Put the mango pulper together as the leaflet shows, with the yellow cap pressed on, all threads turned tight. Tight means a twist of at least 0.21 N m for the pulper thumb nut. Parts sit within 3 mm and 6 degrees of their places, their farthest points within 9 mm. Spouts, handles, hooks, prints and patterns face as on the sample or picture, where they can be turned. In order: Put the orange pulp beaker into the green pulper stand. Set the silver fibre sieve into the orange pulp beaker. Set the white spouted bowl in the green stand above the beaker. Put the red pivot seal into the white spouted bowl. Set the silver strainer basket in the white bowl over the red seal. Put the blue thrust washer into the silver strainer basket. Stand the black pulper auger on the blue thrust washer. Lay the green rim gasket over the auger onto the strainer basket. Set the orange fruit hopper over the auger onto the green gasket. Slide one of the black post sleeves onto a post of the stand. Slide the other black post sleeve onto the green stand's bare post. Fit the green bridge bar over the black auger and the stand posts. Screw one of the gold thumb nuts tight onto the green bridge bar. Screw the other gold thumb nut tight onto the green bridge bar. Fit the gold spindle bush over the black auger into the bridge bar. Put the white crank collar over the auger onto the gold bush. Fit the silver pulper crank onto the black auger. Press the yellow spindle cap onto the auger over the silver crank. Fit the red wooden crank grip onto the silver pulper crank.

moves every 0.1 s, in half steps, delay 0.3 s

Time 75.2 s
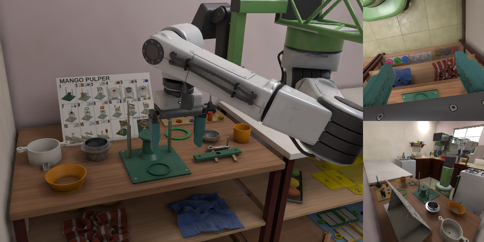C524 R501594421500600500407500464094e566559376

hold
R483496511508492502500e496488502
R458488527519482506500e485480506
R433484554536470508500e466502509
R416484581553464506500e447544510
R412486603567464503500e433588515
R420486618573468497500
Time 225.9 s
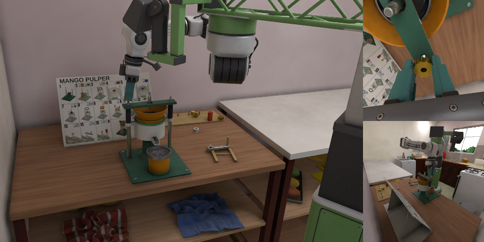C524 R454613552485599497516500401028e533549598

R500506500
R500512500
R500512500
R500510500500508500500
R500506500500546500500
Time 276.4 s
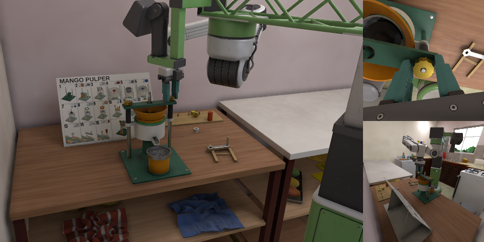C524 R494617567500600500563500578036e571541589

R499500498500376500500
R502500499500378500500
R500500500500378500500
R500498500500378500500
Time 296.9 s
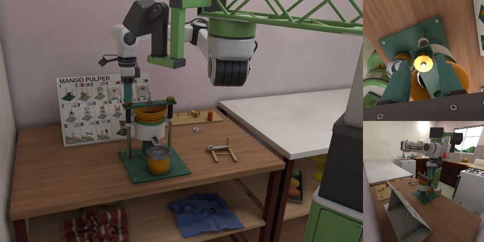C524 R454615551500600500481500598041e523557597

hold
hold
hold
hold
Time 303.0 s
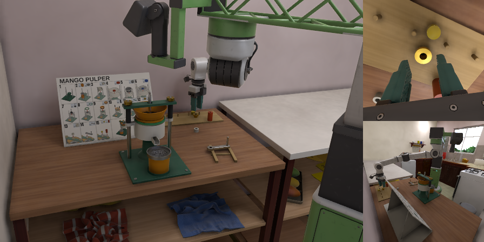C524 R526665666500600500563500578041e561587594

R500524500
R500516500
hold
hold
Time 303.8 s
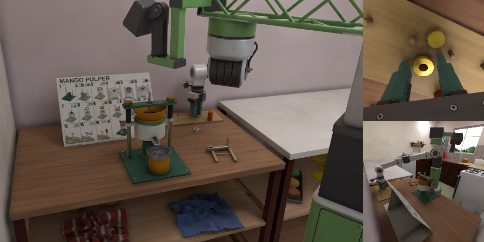C524 R526674666500600500563500578041e558592594

hold
hold
hold
hold
hold
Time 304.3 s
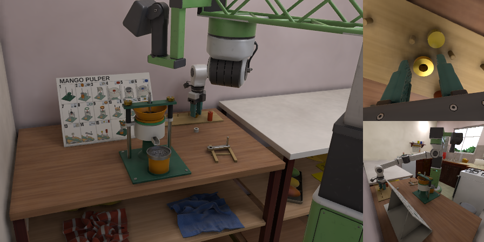C524 R526674666500600500563500578041e559592594

hold
hold
hold
R499476498
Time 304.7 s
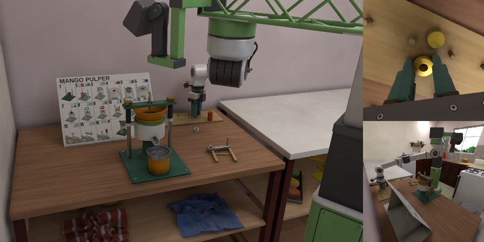C524 R526674666500600500563500578029e559592594

R498450496
R496422488500498500500
R488412473500492500500
R477416449500484500500
R466430428497480499500e555464484
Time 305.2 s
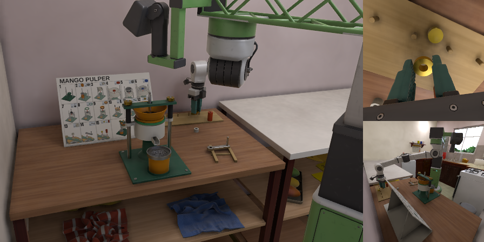C524 R526667666500600500563500578029e561589594

R461440414497476499500e547470486
R459446411498476501500e539474488
R458446409498474501500e535472486
R456448410498474501500
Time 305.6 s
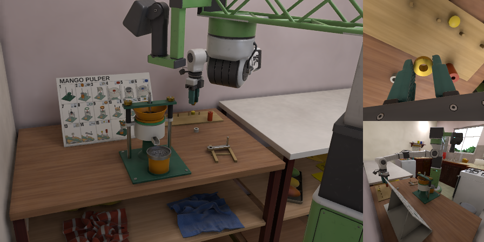C524 R520651654500600500553500585029e572579592

R456448410500474500500
R456452410500476500500
R456448410498476501500
R456448410498474501500
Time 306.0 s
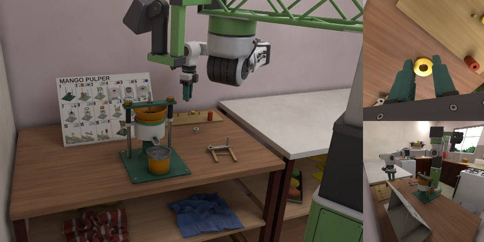C524 R512640635500600501537500593029e579573589

R456448410498474501500
R454448409500474500500
R454450409498474501500
R455452411497474499500
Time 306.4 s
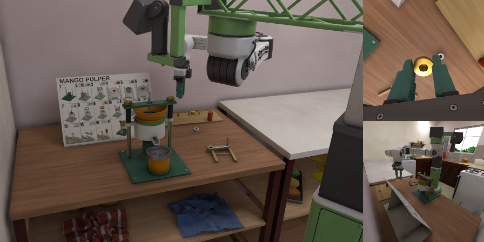C524 R503629617500600501519499598029e581567589

R455450411497476499500
R455450411500476500500
R455450411500474500500
R455452411500474500500
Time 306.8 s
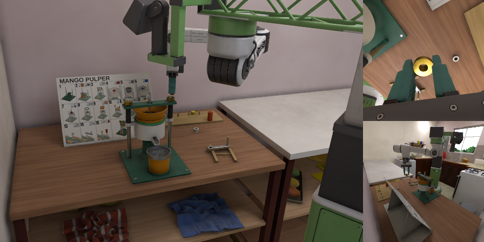C524 R493619598500600500501500600029e577561591

R455452411498476501500
R455452411498476501500e434474513
R456454413500476500500e424476511
R459462420500476500500e427474507
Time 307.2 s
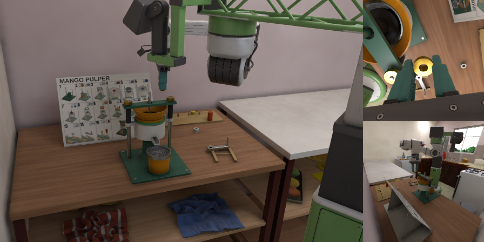C524 R484609579500600501483499599029e567554594

R472486443498484501500e446486504
R484514466498490501500e469506505
R492518486
hold
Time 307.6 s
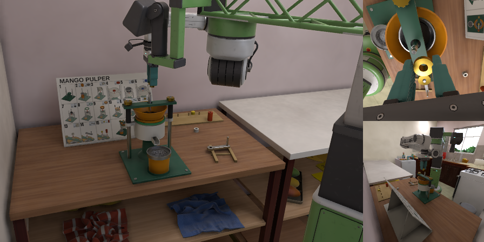C524 R475600562499600501466499594029e552548596

hold
hold
hold
R503504501
R503510501
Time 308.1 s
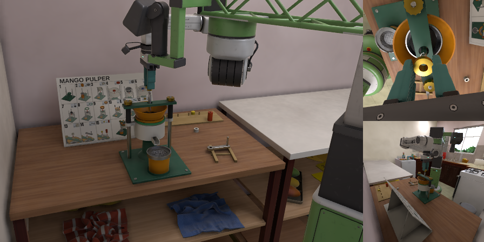C524 R473603559499600500464500593029e547549597

R500514500
R500512500
R500512500
R500514500
R500520500
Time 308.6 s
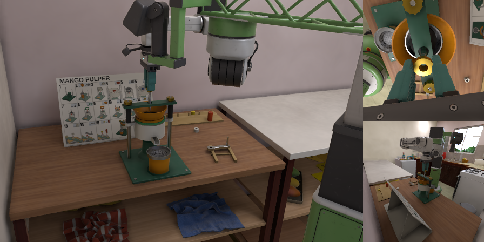C524 R474605559499600500464500593029e548550597

R500528500
R502536499
R502538499
R500530500
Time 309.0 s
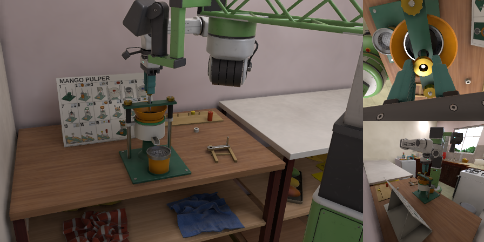C524 R474608559499600500464500593029e547551597

R500520500
R500510500
hold
hold
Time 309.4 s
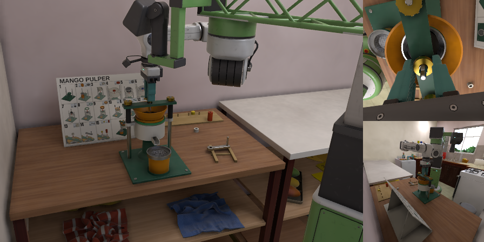C524 R474616559499600500464500593029e547556598

hold
R500504500
R500508500500500500511
R502508499
hold
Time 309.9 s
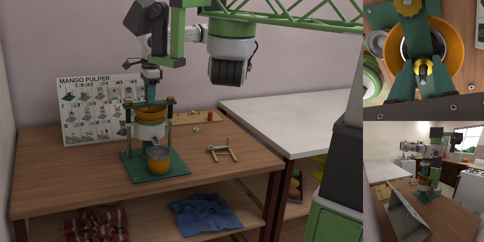C524 R474617559499600500464500593029e547557598

R500500500
hold
hold
hold
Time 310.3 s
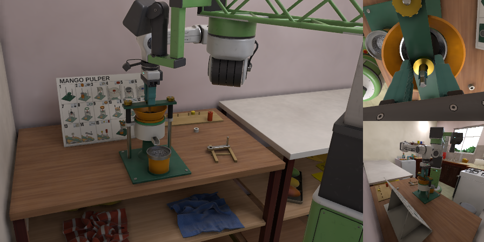C524 R474618559499600500464500593040e547557598

R502476499
R503452501
R506426508
R515420519
R536448542
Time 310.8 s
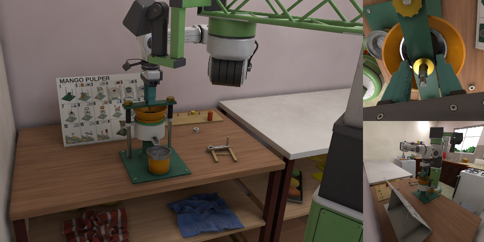C524 R474617559499600500464500593040e547556598

R557490565
R566524576
R564538577
R561548576
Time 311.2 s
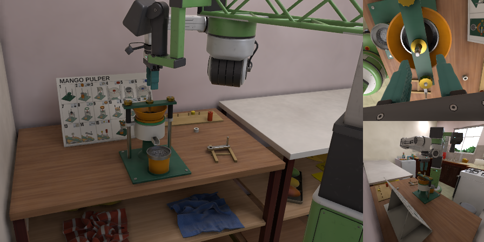C524 R477603564499600500464500593040e554549596

R558552575
R557554574
R556554575502500499497
R556554575502500499497
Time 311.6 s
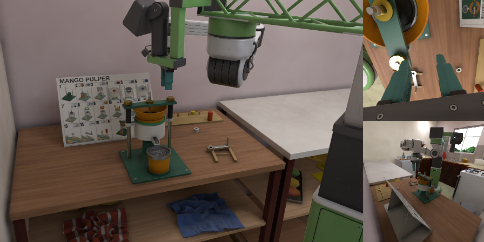C524 R491610580499600499464500593040e573556592

R556554575
R556554575
R556556575e528536480
R555558573e526536481
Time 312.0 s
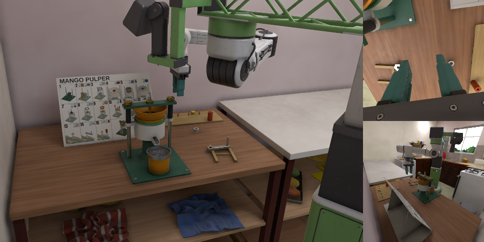C524 R503622595499600500464500593040e585564587

R551562570e519534485
R546566561e510534490
R540572554e504542491
R531578540
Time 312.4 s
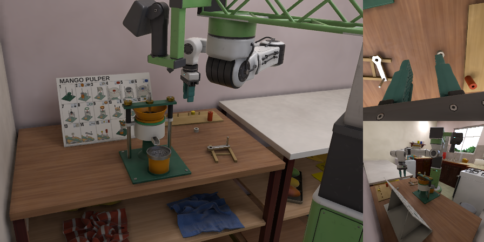C524 R516635613500600500464500593037e593573582

R523580531
R515582519
R509578513
R504568507
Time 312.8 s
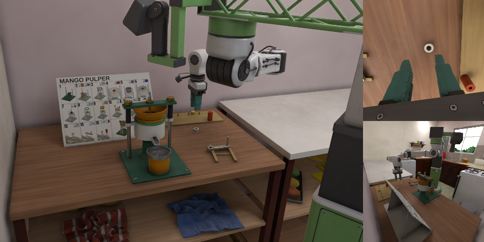C524 R523649622500600500464500593037e593580580

R501552502
R500528500
hold
hold
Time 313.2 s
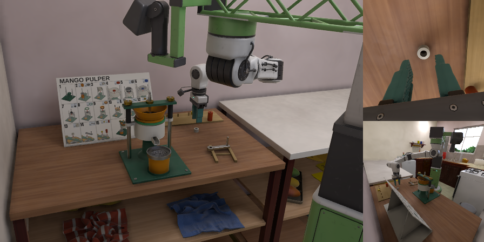C524 R525666626500600500464500593037e591589580

hold
hold
R500514500
R500530500
R499536498
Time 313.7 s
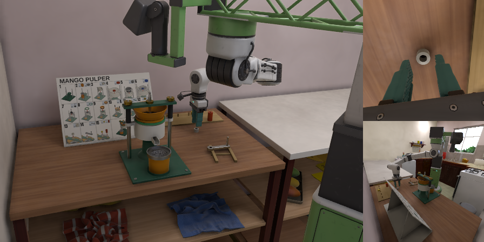C524 R525669626500600500464500593037e591590579

R500530500
R500522500
R502516499
R502508499
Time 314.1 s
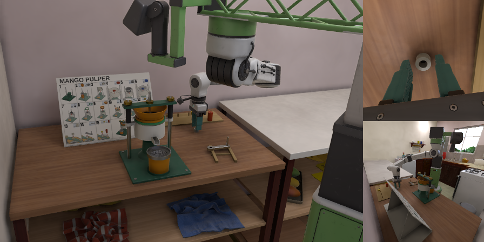C524 R525675626500600500464500593037e590592579

hold
R500500500
R500500500499500498463
hold
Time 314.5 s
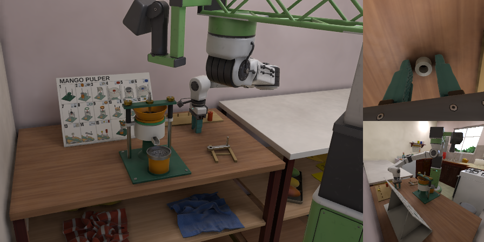C524 R525677625500600500464500593037e589594579

R500498500500500500500
hold
hold
hold
hold
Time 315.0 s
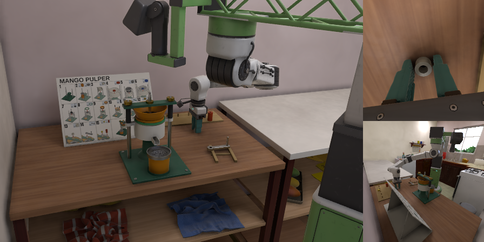C524 R525677626500600500464500593023e589594579

hold
R500476500
R500450500e512480501
R500420500
R498402496
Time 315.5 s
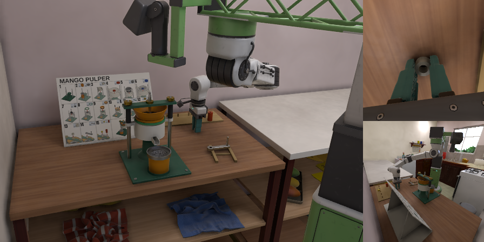C524 R525677626500600500464500593022e589594579

R489392488
R478398476
R462410459
R449422443
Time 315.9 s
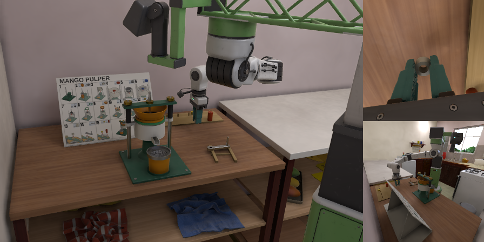C524 R525662625500600500464500593022e592587580

R441434432e483470516
R439440428e474480519
R440442426
R442440425
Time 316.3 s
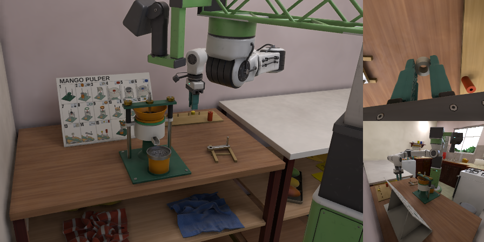C524 R516642616500600500464500593022e591574583

R443442424
R443440424
R443440424
R443440424
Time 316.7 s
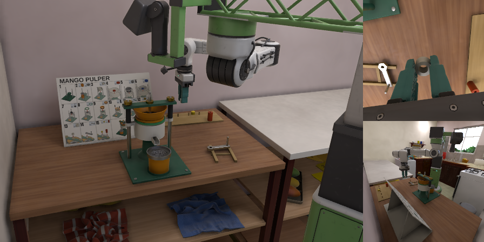C524 R505631602500600500464500593022e586571586

R445442423
R445440423
R443440424
R443442424
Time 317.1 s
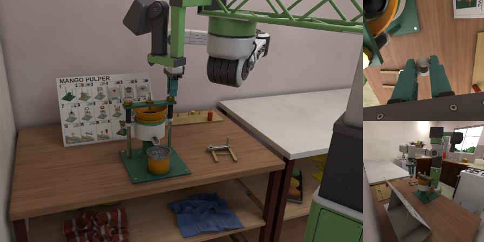C524 R493618586500600500464500593022e576563591

R446448424
R449460430
R465494451
R482524475
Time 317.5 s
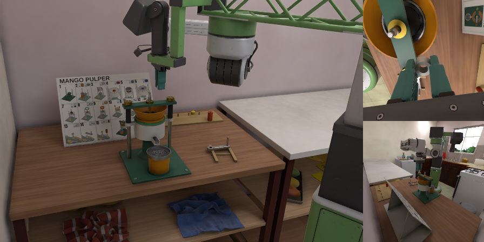C524 R480604568500600500464500593022e555551596

R496524493
hold
hold
R500500500
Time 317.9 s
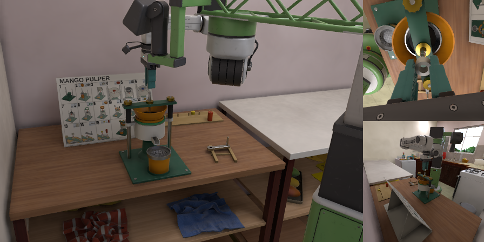C524 R474604560500600500464500593022e547550597

hold
R500502500
R500506500
R500510500
R500512500
R501512502
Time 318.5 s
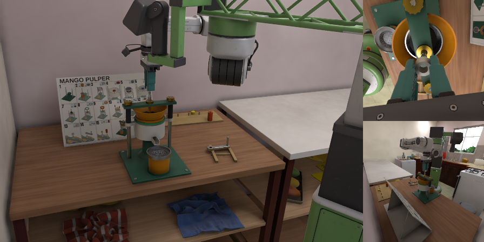C524 R474605559500600500464500593022e547551598

R500510500
R500510500
R500512500
R502518499
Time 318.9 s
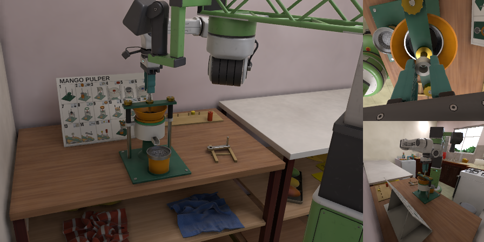C524 R474607559500600500464500593022e547552598

R500528500
R500530500
R500526500
R500514500
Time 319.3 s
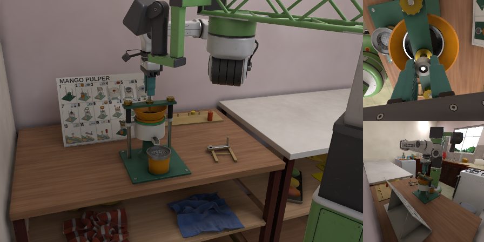C524 R474610559500600500464500593022e547554598

hold
hold
R502500499500500500512
hold
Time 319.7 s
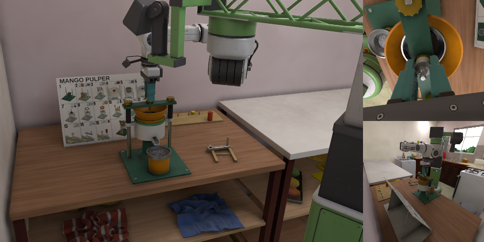C524 R474616559500600500464500593022e547557598

hold
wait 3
R500496500
R500476500
R505456502
